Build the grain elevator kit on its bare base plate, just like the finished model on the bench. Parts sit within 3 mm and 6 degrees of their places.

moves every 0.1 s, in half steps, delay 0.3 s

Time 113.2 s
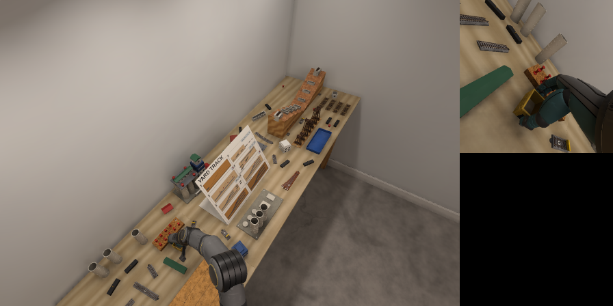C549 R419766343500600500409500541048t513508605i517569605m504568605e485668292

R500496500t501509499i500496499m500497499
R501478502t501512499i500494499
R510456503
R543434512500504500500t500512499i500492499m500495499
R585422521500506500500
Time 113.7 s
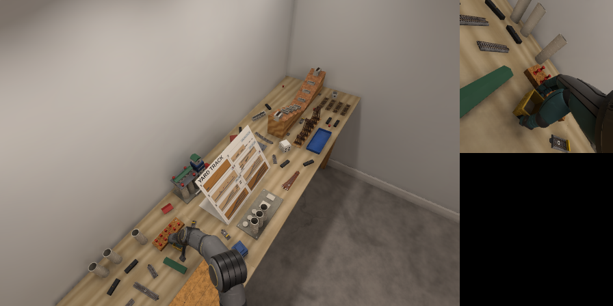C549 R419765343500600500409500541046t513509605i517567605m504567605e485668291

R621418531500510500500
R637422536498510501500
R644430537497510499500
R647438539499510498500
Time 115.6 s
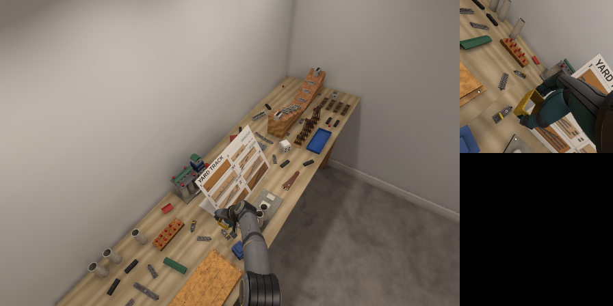C549 R475739357500600500415500553045t513509605i518567605m504567605e505656276

B500499500
B500492500
B500479501
B500464501
B500451501
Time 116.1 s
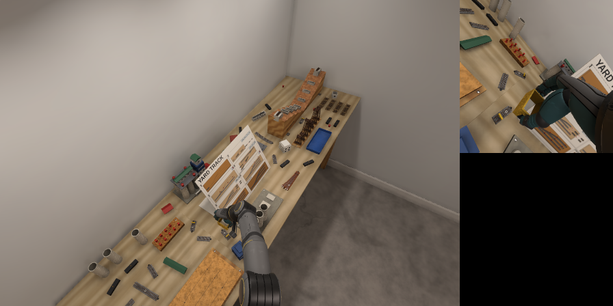C549 R475738357500600500415500553045t513509605i518567605m504567605e506656277

B500442501
B500438502
B500438502
B500443502
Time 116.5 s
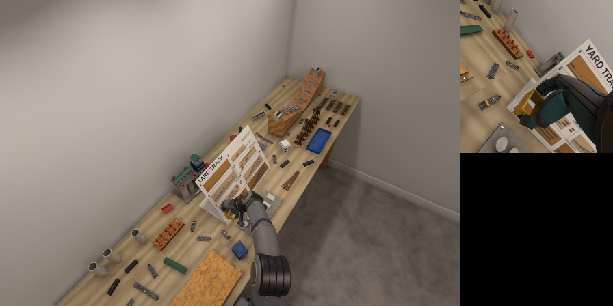C549 R486739372500600500415500553045t513509605i518567605m504567605e517656292

B500453501
B500466501
B500481500
hold
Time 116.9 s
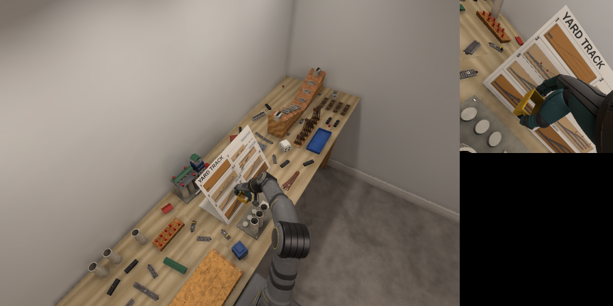C549 R499739391500600500415500553045t513509605i518567605m504567605e531656310

hold
hold
hold
hold
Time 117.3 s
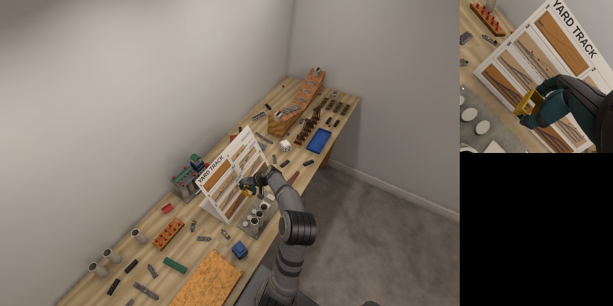C549 R502739395500600500415500553045t513509605i518567605m504567605e533656314

hold
hold
R517508506
R541520512500502500500
R579540522499504498500
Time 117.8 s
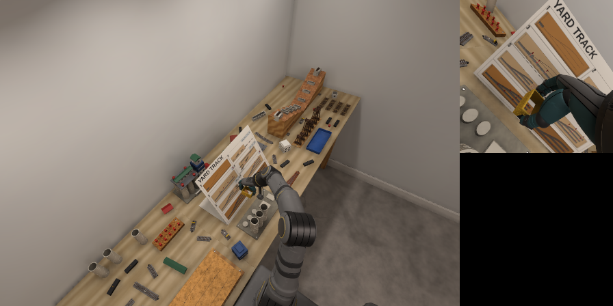C549 R502739395500600500415500553045t513509605i518567605m504567605e533656314

R609556527499506498500
R628568533499506498500
R625572532499506498500
R590570524
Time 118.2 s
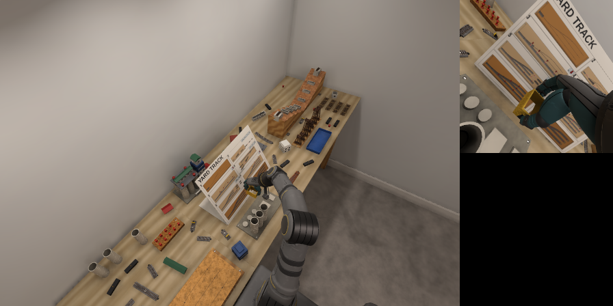C549 R513744398501600500416501554045t513509605i518567605m504567605e538660317

R552562513499504498500
R517540504
hold
hold
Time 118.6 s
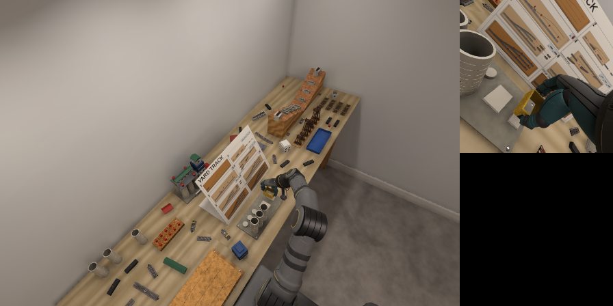C549 R530756402501600499417501556045t513509605i518567605m504567605e546669323

hold
hold
R501508502
R501516502498500501500
R501522502
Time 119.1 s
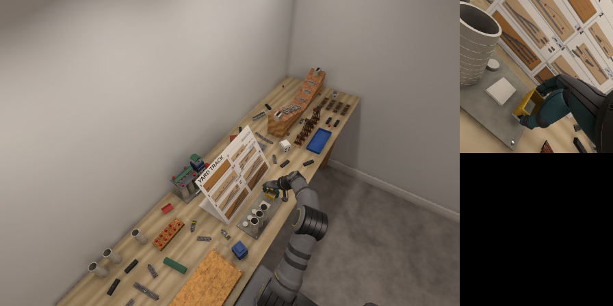C549 R531759402501600499418502557045t513509605i518567605m504567605e547670324

R498522501
R497520499
R497516499
R498512501
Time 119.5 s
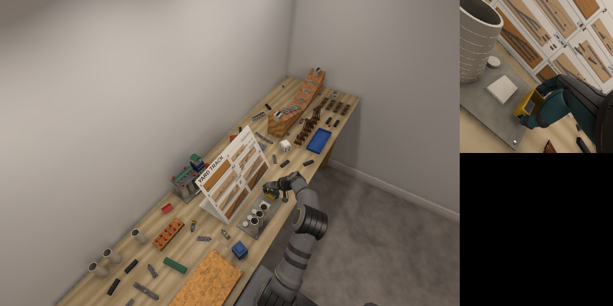C549 R531762402501600498418502557045t513509605i518567605m504567605e547672325

hold
hold
hold
Rt501506500i500496500m500497500
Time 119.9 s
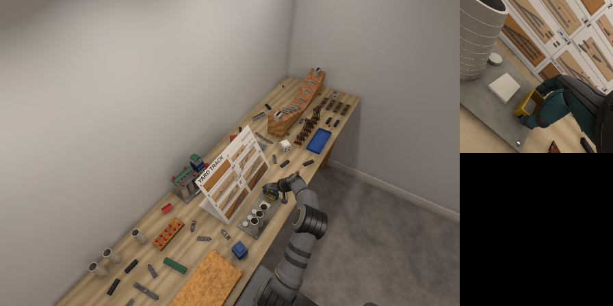C549 R531764402501600498418502557045t513509605i518567605m504567605e548674326

Rt501500500i500499500m500499500
Rt500499500i500501500m500501500
Rt500498500i500502500m500502500
Rt500498500i500502500m500503500
Rt500497500i500503500m500503500
Rt500496500i500506500m500506500
hold
Rm500504500
hold
R498488501
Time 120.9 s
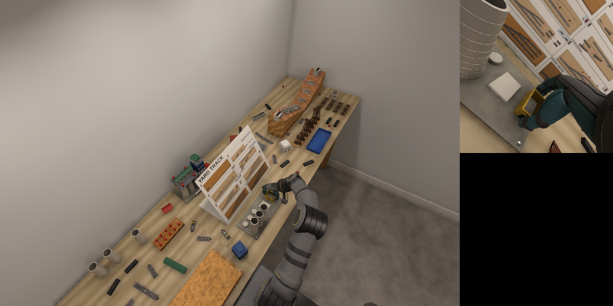C549 R531765402501600498418502557056t513504605i518573605m504573605e548674326

R496468501
R480442497500502500500t500501500i500498500
R446416488500504500500t500505500i500496500m500498500
R416398480500506500500t500502500i500497500
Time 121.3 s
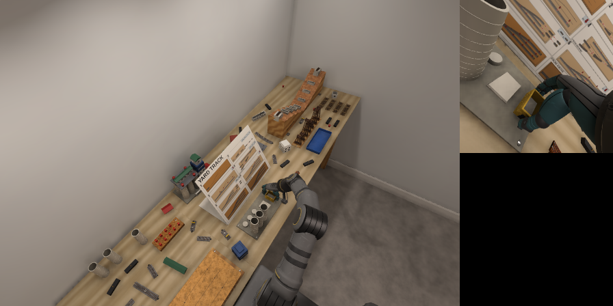C549 R531764402501600498418502557059t513503605i518575605m504575605e547673326

R395390476500506500500t500502500i500498500
R388390474500506500500t500506500i500495500m500497500
R385392473500506500500t500501500i500499500m500499500
R385392473500506500500i500501500m500499500
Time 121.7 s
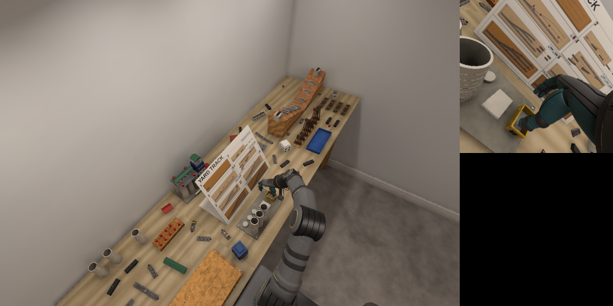C549 R522749400501600499419502559054t513506605i518572605m504574605e540662319

R385392473501508502500
R383390473501508502500
R385392473500508500500
R383392473500506500500
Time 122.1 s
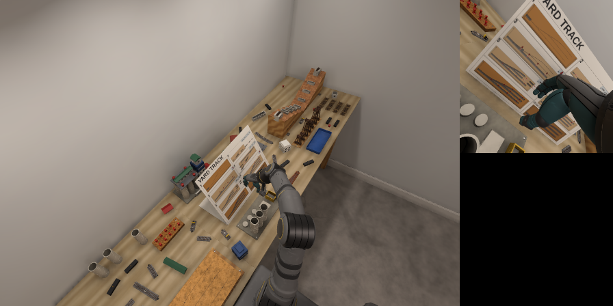C549 R502730396501600499422502562051t513507605i518571605m504572605e528653309

R386392475500506500500
R386392475501506502500
R386392475501508502500
R378404476500508500500
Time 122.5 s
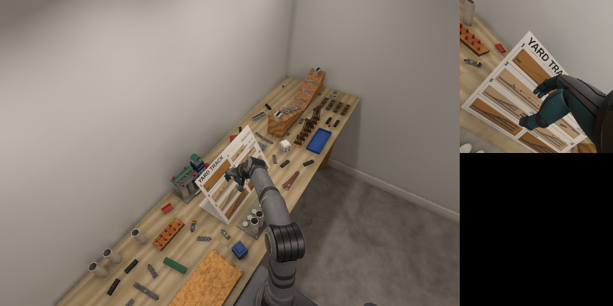C549 R482711391501600499425501566052t513507605i518572605m504572605e521649301

R367424477500508500500
R361468484500508500500
R363522494501508502500
R373572503501508502500
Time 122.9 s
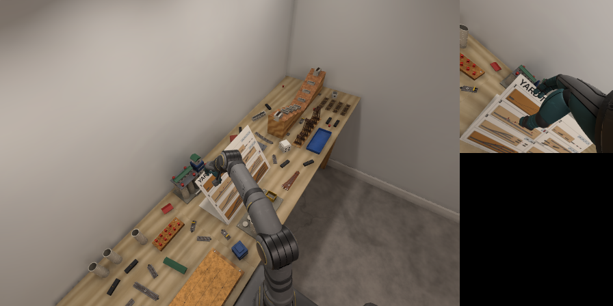C549 R462693386501600500427501569052t513507605i518572605m504572605e516649301

R386604509501506502500
R395620512501504502500
R402626511501504502500
R402628511501504502500
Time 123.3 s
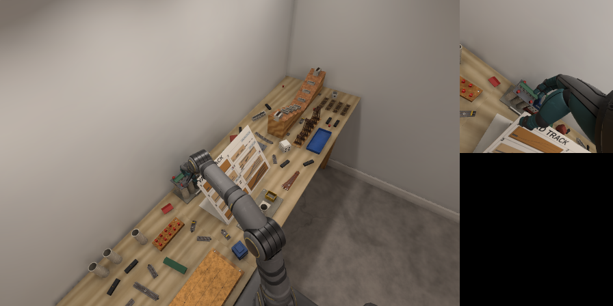C549 R439697385501600500431501572052t513507605i518572605m504572605e507654310

R402630513500506500500
R402630513
R404630513502506499500
R406628512
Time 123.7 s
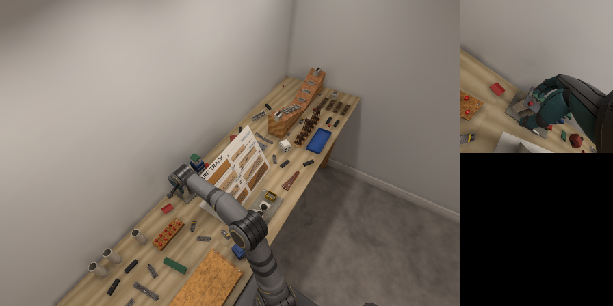C549 R421719387500600499433501574052t513507605i518572605m504572605e495663318

R411626512503504501500
R428612512501504502500
R456592508
R482562504
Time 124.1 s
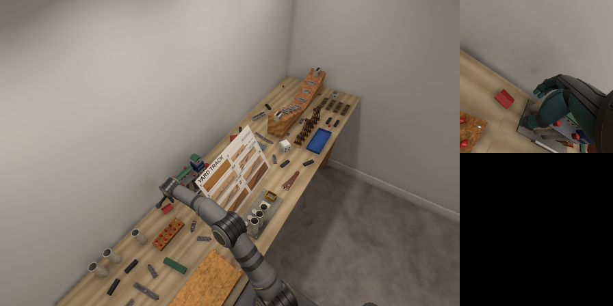C549 R404741389501600500435501576052t513507605i518572605m504572605e480681323

R497532503
hold
hold
hold
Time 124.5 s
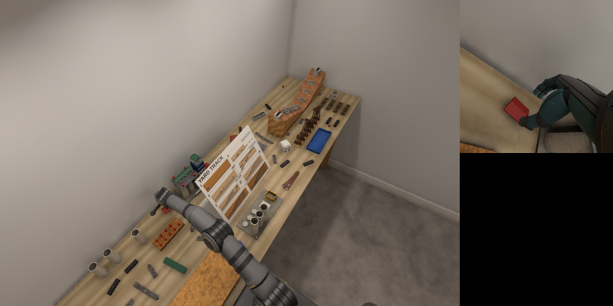C549 R396756390500600499436501577052t513507605i518572605m504572605e475693324

hold
hold
R503498501
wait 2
R503498501
hold
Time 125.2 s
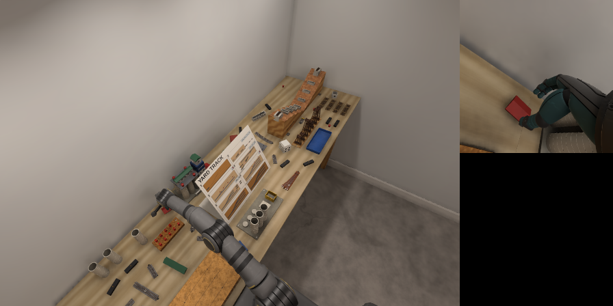C549 R396756390500600500436500577052t513507605i518572605m504572605e475693324

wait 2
R500512500
R499526498
R497546499
R498558501500502500500
R498556501
